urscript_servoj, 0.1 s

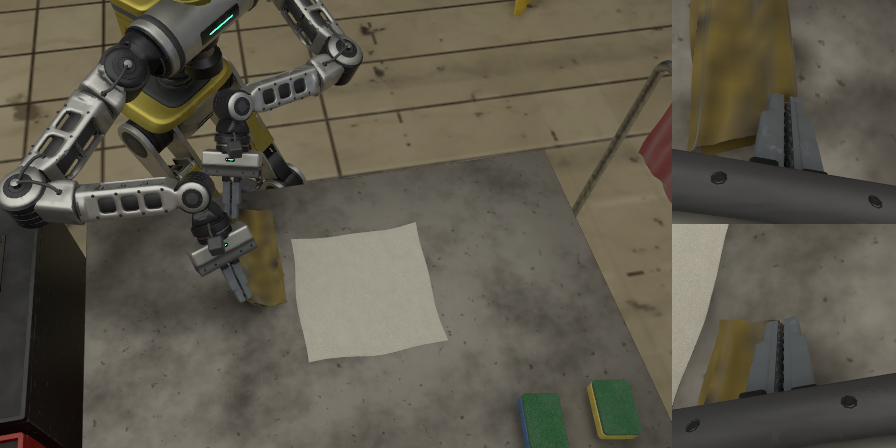R joints 54 81 -54 122 -130 75 65, 466 -399 929, 60 -24 -76, -38 -93 0, 3. L joints 72 -14 -82 96 -140 73 48, 335 -271 928, 37 -60 -71, -86 -52 0, 3. Torso joints 345. Camera 886 -750 1986, -29 46 -84, 83 56 2
servoj([0.9477, 1.4155, -0.9372, 2.1305, -2.2657, 1.3079, 1.1346]) # right
rq_move(248) # right
servoj([1.2545, -0.2465, -1.4308, 1.6682, -2.4433, 1.2702, 0.8457]) # left
rq_move(247) # left
set_torso([0.345])

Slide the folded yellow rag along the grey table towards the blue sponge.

servoj([1.0349, 1.3237, -0.8867, 2.0773, -2.2220, 1.4263, 1.0780]) # right
rq_move(242) # right
servoj([1.3172, -0.2174, -1.3473, 1.6720, -2.3542, 1.3016, 0.7872]) # left
rq_move(243) # left
